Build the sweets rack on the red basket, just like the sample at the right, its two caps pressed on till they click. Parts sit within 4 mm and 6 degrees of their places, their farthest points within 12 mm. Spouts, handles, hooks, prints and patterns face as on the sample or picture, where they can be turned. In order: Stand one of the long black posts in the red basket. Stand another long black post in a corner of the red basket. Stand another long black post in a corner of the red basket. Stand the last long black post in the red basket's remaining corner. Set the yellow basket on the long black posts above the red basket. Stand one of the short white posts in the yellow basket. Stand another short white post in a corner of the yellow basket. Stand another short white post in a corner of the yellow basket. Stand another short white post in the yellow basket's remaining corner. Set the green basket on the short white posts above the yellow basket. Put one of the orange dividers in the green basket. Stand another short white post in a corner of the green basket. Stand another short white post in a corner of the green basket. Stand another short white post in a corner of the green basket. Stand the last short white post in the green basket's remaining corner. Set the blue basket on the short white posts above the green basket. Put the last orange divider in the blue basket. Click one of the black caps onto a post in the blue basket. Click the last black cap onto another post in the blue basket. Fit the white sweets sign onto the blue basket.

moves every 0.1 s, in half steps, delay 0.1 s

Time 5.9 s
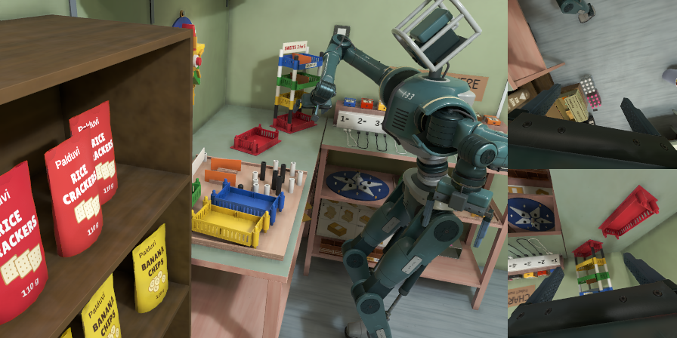C525 R564630680488563577401498487110e591566704 L625636467500600500577500436110e696594490

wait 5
R501498504500502502500
R502496510499508504500
R504492520499512508500
R505488528500518512500
R507484535499522514500
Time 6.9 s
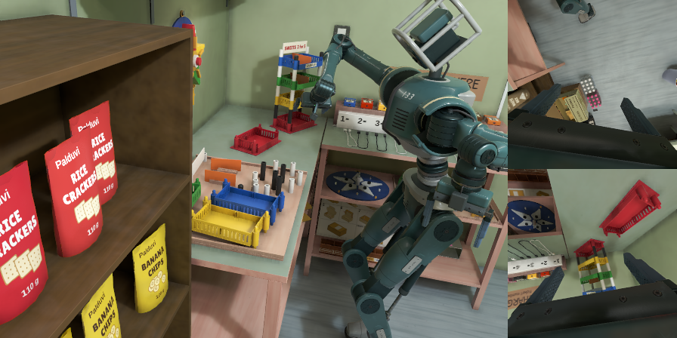C525 R564628683490563577400494493110e593566707 L625636467500600500577500436110e696594490

R510482541499528518500e529482523
R515480548498532523500e537476526
R520478553499538527500e542478531
R525478558497544529500e550484538
R529478560496548531500e554486539
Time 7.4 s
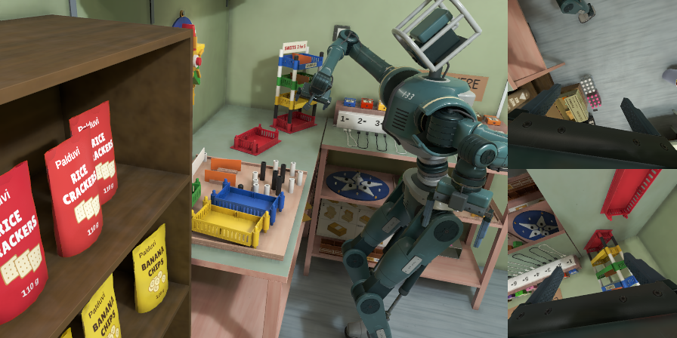C525 R568623695501563578406474522110e603561715 L625636467500600500577500436110e696594490

R536480560496550533500e561488542
R542484559494556536500e567492542
R547492556492560536500e571500542
R550498552491564538500e575508543
R551504545491564538500e575516543
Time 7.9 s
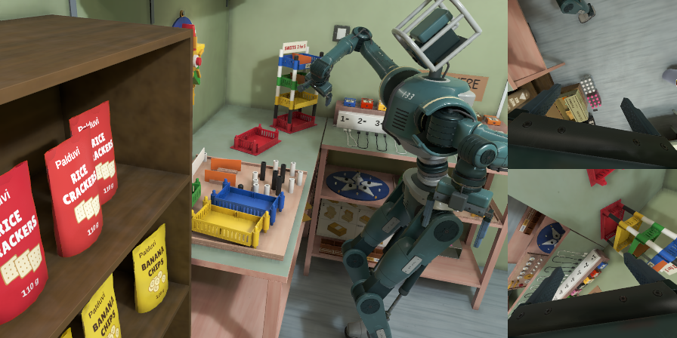C525 R577619710516569570436453561110e617560724 L625636467500600500577500436110e696594490

R554512537489568537500e575526541
R551520525486570535500e572536539
R547528514484572534500e570546536
R543536502481572530500e565556533
R535540491480566526500e556564528
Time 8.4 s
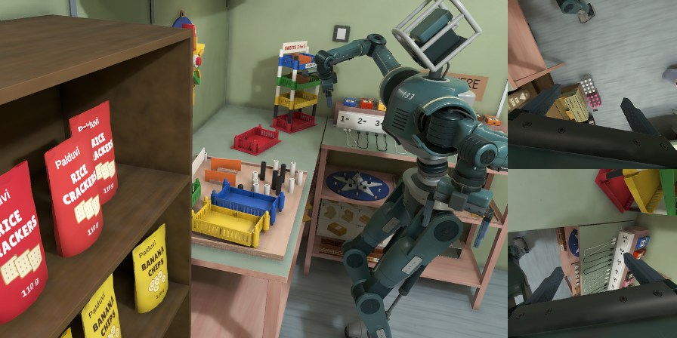C525 R590623718527584546501452588110e637568735 L625636467500600500577500436110e696594490

R524542487482558522500e545568522
R512544488485546517500e532566517
R502544487488536514500e521566512
R493544483490528514500e510566508
R485544476492520514500e501564506
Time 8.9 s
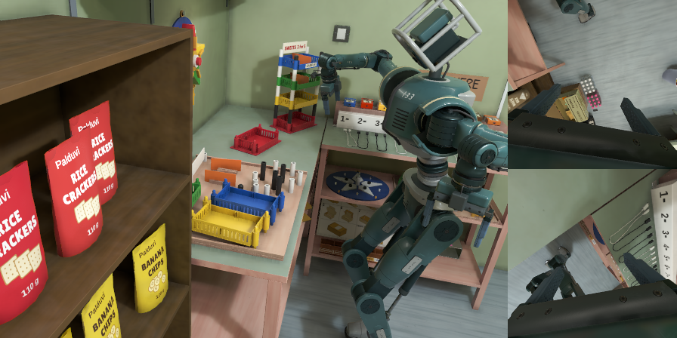C525 R596636715525595516553472580110e648589741 L625636467500600500577500436110e696594490

R480544469492516514500e491564504
R472540460492514512500e482562501
R465534452492510514500e469558496
R459530445492506514500e462554493
R458524439494504513500e453544490 L500500500
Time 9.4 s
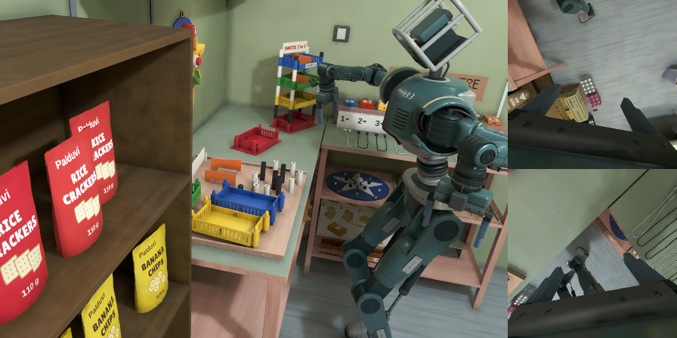C525 R589646705515599507566485574110e642605740 L625636467500600499577500436110e696594490

R458518439496502513500e449536487
R456512437496500513500e444530484
R457506435498498513500e440518483
R457500435501496514500e437510481
R460494436503496516500e439502481
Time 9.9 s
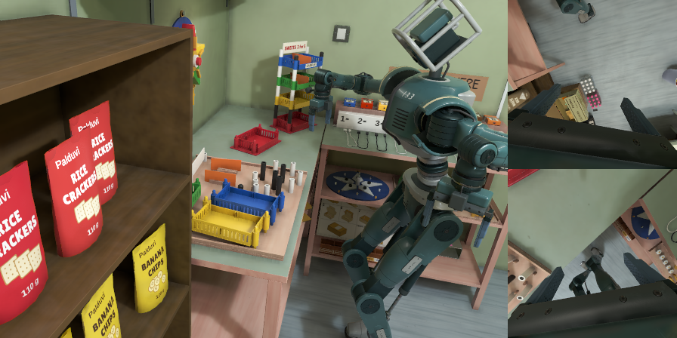C525 R577650689504600504567495574110e627612736 L625636467500600499577500436110e696594490

R462492440505494515500e436494475
R465490443507494515500e441488478
R468486449507494515500e442480474
R471484453507494515500e449478477
R474484456509494515500e451474477
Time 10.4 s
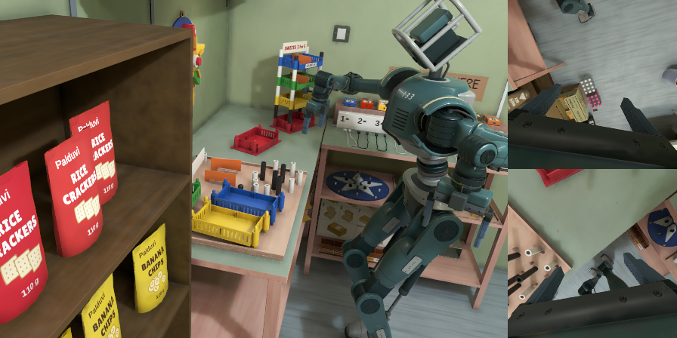C525 R568647673490599509564499577110e611609730 L625636467500600499577500436110e696594490

R477484464509496515500e457474475
R480484469509496515500e463472478
R482484471510496512500e463468478
R485486474510496512500e468466480
R486486480508496511500e477470484
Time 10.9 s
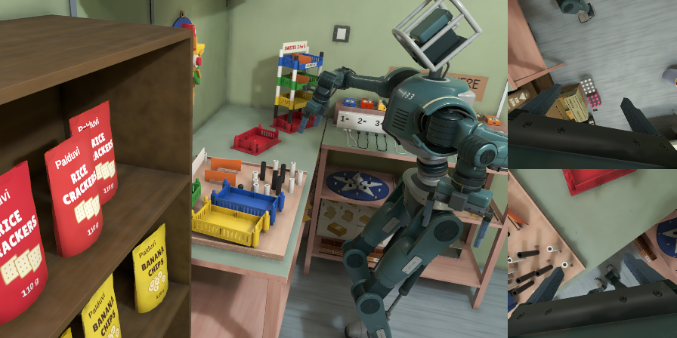C525 R562643664477596517561500579110e601601723 L625636467500600499577500436110e696594490

R487488486508496511500e481476485
R490488488508498509500e481474487
R492492489505498507500e485482486
R493492493503500506500e493484493
R495494495503500506500e493488493
